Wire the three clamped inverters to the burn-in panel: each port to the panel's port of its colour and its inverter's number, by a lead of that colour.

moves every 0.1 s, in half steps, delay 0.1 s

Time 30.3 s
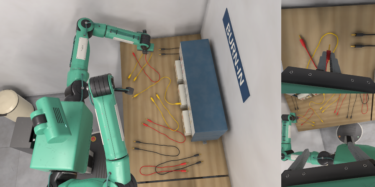C566 R453744354498597525508526404110e465736260 L484885490504598520596502471011e395797482

L567498433497578488500
L567498433501578485500
L565498436505578485500
L566500438507576484500
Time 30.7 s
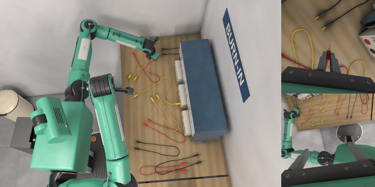C566 R453744354498597525508526404110e465736260 L499885477523596512562495422011e400800481

L565504442511572483500e530518497
L560518456512564483500e536520498
L553530470511552485500e540522495
L545536483509534488500
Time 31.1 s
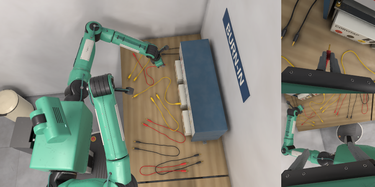C566 R453744354498597526508526404110e465736260 L513889467538592505518497402011e407804481

L536534496506520492500
L523524501503510497500
L513508501
hold
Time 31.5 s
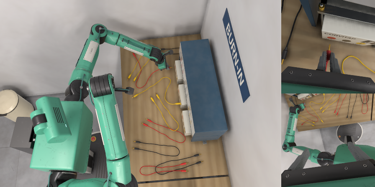C566 R453744354498597525508526404110e465736260 L519895467542591503509500400011e412808479

L500496498
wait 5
L498496498
hold
L498496498
hold
